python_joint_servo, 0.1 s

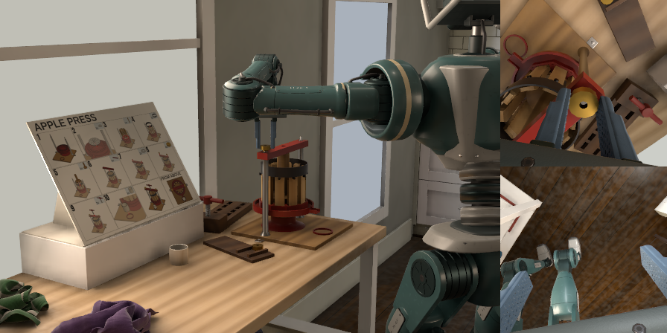R joints 131 68 -124 122 -75 86 -131, 370 -295 275, 1 1 -100, 0 -100 -1, 110. L joints 90 74 -79 108 -87 101 -165, 408 371 268, 0 0 -100, 34 94 0, 28. Torso joints 423. Base. Camera -1296 1006 601, 92 -32 -21, -33 -94 0
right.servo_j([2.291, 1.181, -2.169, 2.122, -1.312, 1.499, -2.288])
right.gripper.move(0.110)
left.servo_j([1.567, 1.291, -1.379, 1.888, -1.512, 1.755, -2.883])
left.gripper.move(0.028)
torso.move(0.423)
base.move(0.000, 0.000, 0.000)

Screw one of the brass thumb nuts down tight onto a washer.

left.servo_j([1.554, 1.290, -1.364, 1.886, -1.513, 1.757, -2.396])
left.gripper.move(0.043)
